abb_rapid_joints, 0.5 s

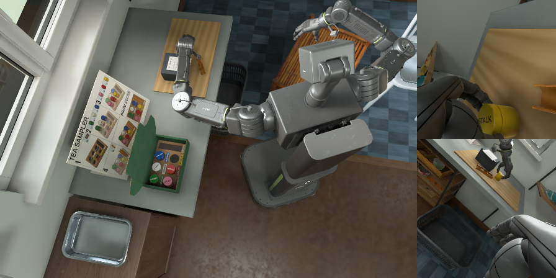R joints 44 60 -38 118 87 -73 -17, 453 -196 945, 0 0 -100, 45 89 0, 81, tips 13 -10 103, 18 89 104, 3 90 105, -11 90 102, -24 88 86. L joints 58 51 -58 76 59 -49 -21, 659 350 866, 24 32 -92, -81 59 0, 36, tips 13 -16 104, 20 -65 105, 5 -64 105, -8 -34 53, -17 -33 48. Torso joints 681. Base. Camera -257 370 2095, 31 1 -95, -28 -96 -10
T_ROB_R: MoveAbsJ [44.0,60.4,-37.5,118.4,86.6,-72.9,-17.1], vmax, fine, tool0;
T_ROB_R: g_MoveTo 80.6;
T_ROB_R: Set_thumb [12.6,-10.4,103.3];
T_ROB_R: Set_index [17.7,89.1,104.2];
T_ROB_R: Set_middle [3.3,89.7,105.3];
T_ROB_R: Set_ring [-10.5,90.0,102.2];
T_ROB_R: Set_little [-23.6,87.9,85.7];
T_ROB_L: MoveAbsJ [58.0,50.5,-58.2,75.9,58.8,-48.6,-20.5], vmax, fine, tool0;
T_ROB_L: g_MoveTo 35.5;
T_ROB_L: Set_thumb [12.6,-16.3,104.1];
T_ROB_L: Set_index [20.2,-64.6,105.0];
T_ROB_L: Set_middle [5.1,-64.2,104.7];
T_ROB_L: Set_ring [-8.3,-33.6,53.3];
T_ROB_L: Set_little [-17.5,-32.8,48.0];
Set_torso [680.7];
Set_base [0.0,0.0,0.0];

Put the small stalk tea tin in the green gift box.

T_ROB_R: Set_thumb [12.5,-10.3,103.3];
T_ROB_R: Set_index [17.8,89.0,104.3];
T_ROB_R: Set_middle [3.3,89.6,105.3];
T_ROB_R: Set_ring [-10.6,89.9,102.2];
T_ROB_R: Set_little [-23.6,87.8,85.8];
T_ROB_L: MoveAbsJ [61.5,51.9,-56.7,79.1,60.0,-53.8,-20.0], vmax, fine, tool0;
T_ROB_L: g_MoveTo 20.3;
T_ROB_L: Set_thumb [13.8,-32.9,100.3];
T_ROB_L: Set_index [19.1,-53.6,103.2];
T_ROB_L: Set_middle [5.1,-55.4,102.8];
T_ROB_L: Set_ring [-8.3,-33.6,50.4];
T_ROB_L: Set_little [-17.3,-32.9,44.8];
Set_base [0.2,-0.1,0.0];
